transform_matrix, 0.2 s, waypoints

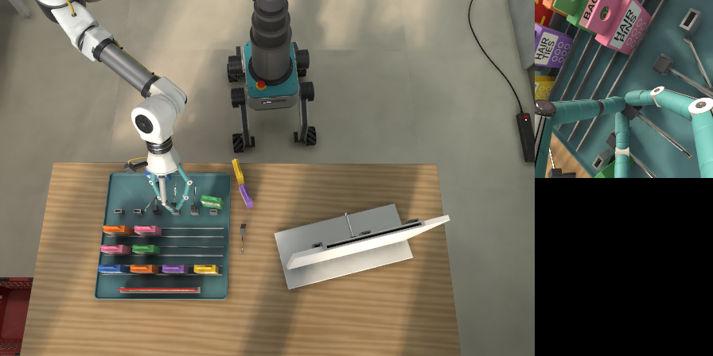R 719 -347 68, 53 -5 -85, -84 9 -53, 5, tips 0 -4 197, 10 3 199, -11 4 199. Base. Camera 991 -115 1139, -30 3 -95, 10 100 0
matrix: -0.108 -0.841 0.530 0.719 -0.994 0.094 -0.054 -0.347 -0.004 -0.532 -0.846 0.068; gripper: 0.005; thumb: 0.000 -0.004 0.197; index: 0.010 0.003 0.199; middle: -0.011 0.004 0.199
base: 0.000 0.000 0.000

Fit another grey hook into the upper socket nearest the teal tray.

matrix: -0.240 -0.850 0.469 0.701 -0.959 0.282 0.019 -0.318 -0.148 -0.446 -0.883 0.113; gripper: 0.015; thumb: 0.000 0.008 0.192; index: -0.017 -0.006 0.188; middle: 0.015 -0.006 0.188
